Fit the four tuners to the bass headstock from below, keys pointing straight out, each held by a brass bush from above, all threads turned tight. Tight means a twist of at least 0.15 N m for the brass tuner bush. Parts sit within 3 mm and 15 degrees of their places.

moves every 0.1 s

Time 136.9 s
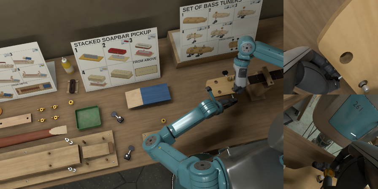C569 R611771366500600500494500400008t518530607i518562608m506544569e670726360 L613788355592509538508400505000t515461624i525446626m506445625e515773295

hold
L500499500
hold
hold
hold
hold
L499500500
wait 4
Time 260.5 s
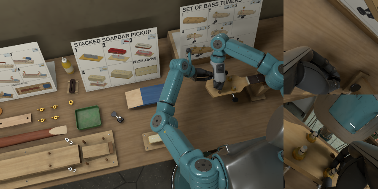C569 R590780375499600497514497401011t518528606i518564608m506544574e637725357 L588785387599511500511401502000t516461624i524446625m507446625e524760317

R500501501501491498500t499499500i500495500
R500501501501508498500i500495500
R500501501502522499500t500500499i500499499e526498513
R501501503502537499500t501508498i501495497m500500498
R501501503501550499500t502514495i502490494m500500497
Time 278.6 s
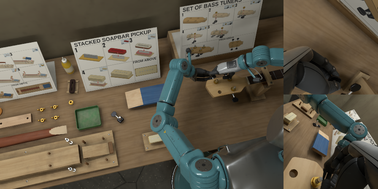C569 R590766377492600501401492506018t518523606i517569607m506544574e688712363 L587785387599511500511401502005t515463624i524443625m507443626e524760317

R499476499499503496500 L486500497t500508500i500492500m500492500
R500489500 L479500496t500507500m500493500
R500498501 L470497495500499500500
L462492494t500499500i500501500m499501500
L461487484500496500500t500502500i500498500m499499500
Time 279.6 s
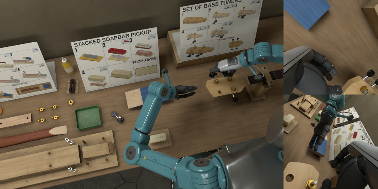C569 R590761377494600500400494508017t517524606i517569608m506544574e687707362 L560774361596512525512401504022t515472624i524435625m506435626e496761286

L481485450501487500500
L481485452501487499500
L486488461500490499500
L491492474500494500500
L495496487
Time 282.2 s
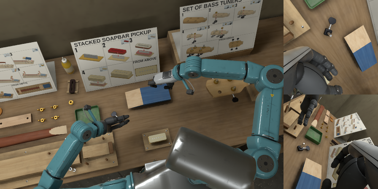C569 R517761360494600500401494509017t517524606i517569608m506544574e617707345 L478768325591512541511401505022t515472624i524435625m506435626e411746241

B500571499
B500571498
B500571498
B500570499
B500569499
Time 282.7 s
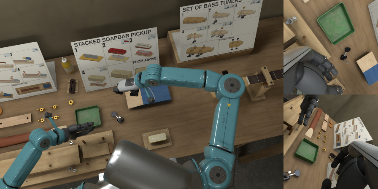C569 R479761351494600501401494509017t517524606i517569608m506544574e579707336 L440768316591512540511401505022t515472624i524435625m506435626e372746234

B500566498
B500563498
B500560499
B500557499
B501553499
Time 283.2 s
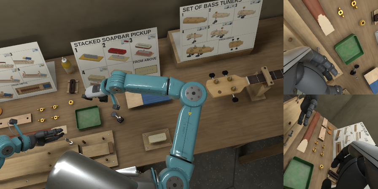C569 R446761344494600501401494510017t517524606i517569608m506544574e546707329 L407768310591512540511401505022t515472624i524435625m506435626e338746227

B501548499
B500543499
B500538499
B500532499
B500526499
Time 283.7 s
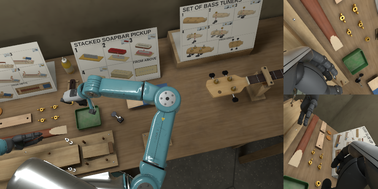C569 R425761340494600501401494510017t517524606i517569608m506544574e523707324 L386768305591512539511401505022t515472624i524435625m506435626e316746223

B500520500
B500514500
B500508500
hold
hold
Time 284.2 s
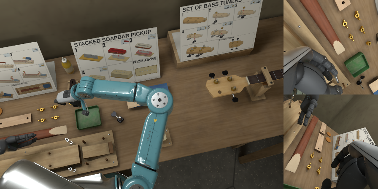C569 R420761339494600501401494510017t517524606i517569608m506544574e517707322 L381768305591512539511401505022t515472624i524435625m506435626e309746222

hold
hold
hold
Rt500500501i500501502
Rt501496507i500507510m500500510
Rt500483516i501521517m499511532
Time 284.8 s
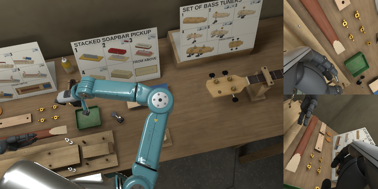C569 R420761339494600501401494510019t517524608i517572611m506543576e517707322 L381768305591512539511401505022t515472624i524435625m506435626e309746222

Rt500471516i503530514m499540547
Rt500469509i505524507m500553540
Rt499479502i506512501m502551520
Rt498490499i504506499m502530504
Rm501514499
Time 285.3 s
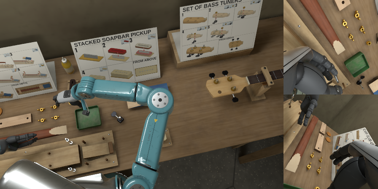C569 R420761339494600501401494510096t517489623i523603625m506601626e517707322 L381768305591512539511401505022t515472624i524435625m506435626e309746222

Ri501503499
hold
Rm500501500
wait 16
R504502500500505500500t500509501i500491501m500495500 L500500503t500501500i500499500m500499500
R509505500500511500500t500514501i500486501m500489500 L500500505500499500500
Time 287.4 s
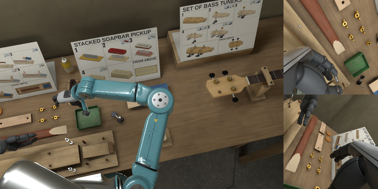C569 R421762339494600501401494513096t516490624i524604625m507606625e517707322 L381768305591512539511401505022t515472624i524435625m506435626e309746222

R517510499500521499500t499515501i500485501m500488500 L500500504
R524515498500529498500t499512500i500487500m500488500 Lm500499500
R527516498499534499500t500512500i500488500m500488500
R528517499499537500500t500513500i500488500m500488500
R528517499499538499500t500511500i500494500m500488500
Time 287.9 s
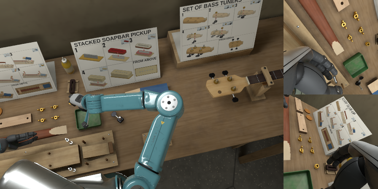C569 R433769339497600502421496561058t515511624i524581625m507586625e526707319 L381768306591512540511401505024t515473624i524434625m506434626e310747223

R528517499500537499500t500504500i500495500m500489500
R528517500500537499500t500502500i500496500m500495500
R529517500499538499500t500498500i500499500m499500500e497510503
R529517499499538499500t501509499i500495499m500497499e493509504
R529518499499537499500t500501500i500499500m500498500e492511504
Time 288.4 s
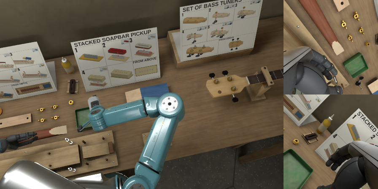C569 R449778338499600503477497597045t515517624i524576625m506578625e526713320 L381768306591512540511401505024t515473624i524434625m506434626e309747223

R529518499499537499500t500507499i500496499m500496499
R529518499498537499500t499498500i500501500m500499500
R529518499498538499500
R529519499499537499500i500502501m500501501e495516501
R526521499499533499500e496516500
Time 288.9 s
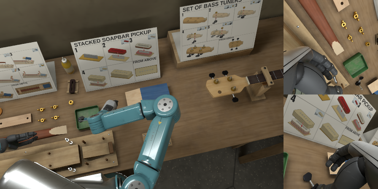C569 R464787338500600501543499590041t515519624i524575625m506575625e524722321 L381768306591512540511401505024t515473624i524434625m506434626e310747223

R521523499499527500500e498516499
R512524499499516500500
R504522500
R500514500 L500500500
hold
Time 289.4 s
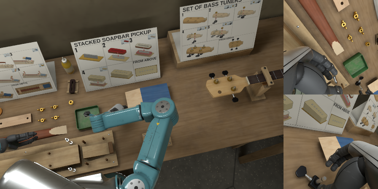C569 R470798338500600500565500576042t515518624i524575626m506576625e522729320 L381768306591512540511401505024t515473624i524434625m506434626e310747223

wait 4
R501500501
hold
hold
hold
R501505499500501500500
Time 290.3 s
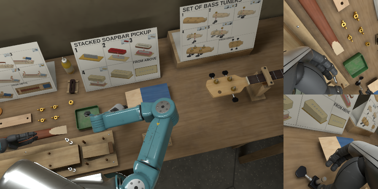C569 R470798338500600500565500576042t515518624i524575626m506576625e523729320 L381768306591512540511401505024t515473624i524434625m506434626e310747223

R503511499
R505519499
R505525499
R503526499
R501524499e495510499
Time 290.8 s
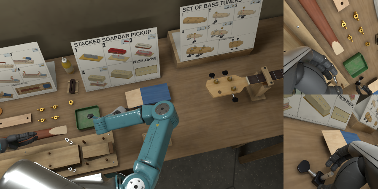C569 R472808337500600499565500576042t515518624i524575626m506576625e523734319 L381768306591512540511401505024t515473624i524434625m506434626e310747223

R501518500
R500511500
R500506500
hold
hold
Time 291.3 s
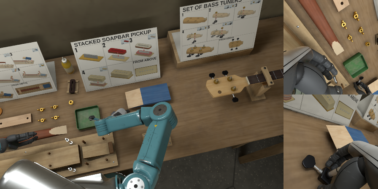C569 R472814337500600500565500576042t515518624i524575626m506576625e522737318 L381768306591512540511401505024t515473624i524434625m506434626e310747223

Rt500503500i500497500m500497500
Rt500505500i500494500m500495500
Rm500495500
Rt500504500i500494500m500495500
Rt500503500i500494500m500495500
Rt500503500i500494500m500495500
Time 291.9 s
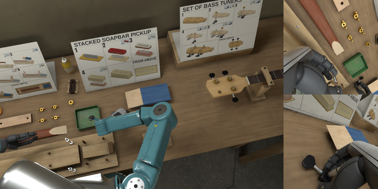C569 R472814337500600500565500576029t515524624i524568626m506569625e522737318 L381768306591512540511401505024t515473624i524434625m506434626e310747223

Rt500503500i500499500m500495500
Rt500499500m500495500
Rt501509498i499494498m500496498
Rt502519495i499489497m500492496
Rt503527492i498486496m499489495
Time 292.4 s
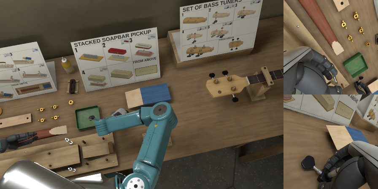C569 R472814337500600500565500576026t515524624i524565625m506565625e522737318 L381768306591512540511401505024t515473624i524434625m506434626e310747223

hold
Rt502526492i498486496
hold
hold
R500494500
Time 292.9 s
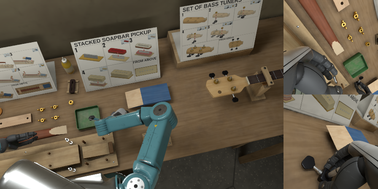C569 R472814337500600500565500576024t515526624i524565626m506565625e522737318 L381768306591512540511401505024t515473624i524434625m506434626e310747223

R499487499
R496473499500498500500
R492462499500493500500e503479504
R480465497500482500500e497477506
R468475495500471500500e491483506
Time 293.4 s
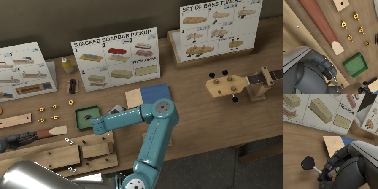C569 R468800337500600500555500583024t514525624i524564626m506565625e522729320 L381768306591512540511401505024t515473624i524434625m506434626e310747223

R461481493500466500500e488486506
R459483493500464500500e488484506
R459483493500464500500e489483505
R459483493500464501500e491483504
R459482493500464501500e491484503
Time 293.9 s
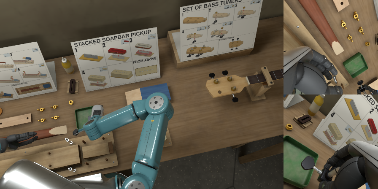C569 R446791333501600500493500600024t514525624i524564626m506565625e516721323 L381768306591512540511401505024t515473624i524434625m506434626e310747223

R459482493500464501500e493483503
R459482493500464501500e490484502
R459483493499464501500e489484502
R459483494499465501500e487483502
R459482494500465501500e484483502
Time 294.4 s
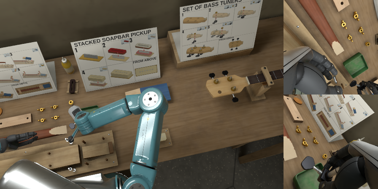C569 R425782329501600500433501574024t514525624i524564626m506565625e510712324 L381768306591512540511401505024t515473624i524434625m506434626e310747223

R459482494500464501500e479481501
R459483493499464500500e476482501
R459482494499464501500e471484500
R459483494499464501500e469492500
R460482495500466501500
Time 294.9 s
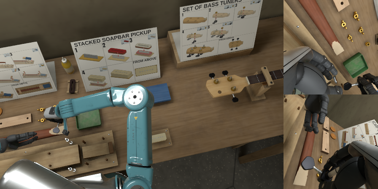C569 R403773325501600500402501518024t514525624i524564626m506565625e496703325 L381768306591512540511401505024t515473624i524434625m506434626e310747223

R463484494500469501500
R473488495500476501500
R483493497500484501500
R492496498500492501500
hold
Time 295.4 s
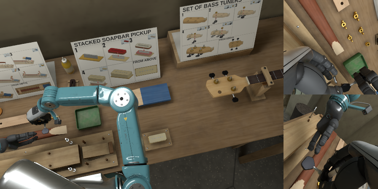C569 R390767323500600500402500480024t514525624i524564626m506565625e484710325 L381768306591512540511401505024t515473624i524434625m506434626e310747223

hold
hold
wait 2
Rt503523493i498487496m500491497 L506501502
Rt503521494i498488496 L512502504501499501500
Rt503520494i498489496m500492497 L518502506502498501500
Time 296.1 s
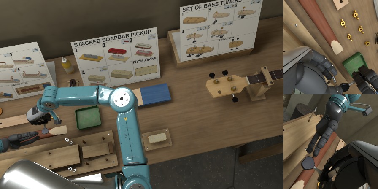C569 R390767323500600500402500480024t514525624i524564626m506565625e484710325 L383768307591512541512401504024t515473624i524434625m506434626e311749225

Rt502518495i499489497m500493497 L521502508t500497500i500503500m500503500
R500500500i499490497 L520502508501499500500t500496499i499502500m500503499
Rt502517495 L517502507t500498500i500502500m500503500
Rm500493498 L511501505t500496499i500502499m500502499
Rt502516496 L507501503t501491498i500504499m500504499
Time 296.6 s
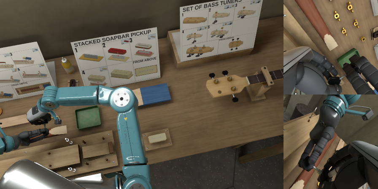C569 R390767323500600500402500480025t515525624i524565626m506565625e484710325 L392769311590512542512401503018t515470624i524436625m506437625e315757232

Rm500494498 Lt500499500i500501500m500501500
Lt500503501i500499501m500499501
L500500500
Ri499491497 Lt500498501i500504500m500505500
Li500506500
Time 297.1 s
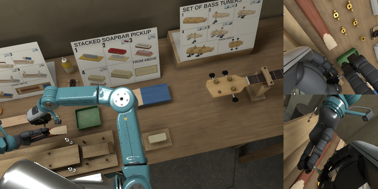C569 R390767323500600500402500480025t515525624i524565626m507565625e484710325 L393770311590512542512401503016t515469624i524438626m506438626e316758233

Lt500495500
Lt500494500i500505500m500505500
Lt500495500i500506500m500505500
Lt500495500i500506500m500505500
Lt500498499i500502499m500501499
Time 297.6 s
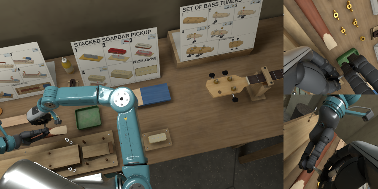C569 R390767323500600500402500480025t515525624i524565625m507565625e484710325 L393770311590512542512401503002t515463625i524446626m506446626e316758233

Lt500492497i499503498m500502498
Lt501486494i498505497m500505497
Lt502483493i498507497m500507496
Rt501508498i499495499m500497499 Lt502484494
Rt499500500i500499500m500500501
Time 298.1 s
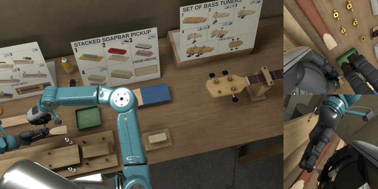C569 R390767323500600500402500480026t515525624i524565626m507566625e484710325 L393770311590512542512401503000t515461624i524446625m507446625e316758233

Rt500499500i500501500m500501500 Lt501485495
Rt500499500i500502500m500502500
Rt500498500i500502500m500502500
Rt500498500i500503500m500503500
Rt500495500i500506500m500506500
